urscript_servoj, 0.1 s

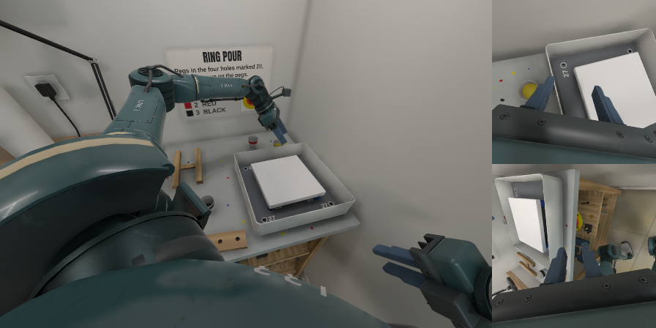R joints 37 28 -36 137 60 -98 86, 350 -41 156, 25 54 -80, -12 -80 -58, 26. L joints 103 64 -113 76 -51 57 124, 566 360 147, 33 -50 -80, -82 -57 2, 64. Torso joints 357. Base. Head 47 42. Camera 86 61 492, 51 54 -67, 73 -68 0
servoj([0.6508, 0.4920, -0.6350, 2.3971, 1.0397, -1.7105, 1.4973]) # right
rq_move(196) # right
servoj([1.8001, 1.1140, -1.9740, 1.3299, -0.8819, 0.9936, 2.1665]) # left
rq_move(107) # left
set_torso([0.357])
set_base([0.000, 0.000, 0.0000])
set_head([0.8190, 0.7359])

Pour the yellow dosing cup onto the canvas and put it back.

servoj([1.7085, 1.1522, -1.9088, 1.2111, -0.7647, 0.9436, 2.0461]) # left
set_base([0.000, 0.000, -0.0001])
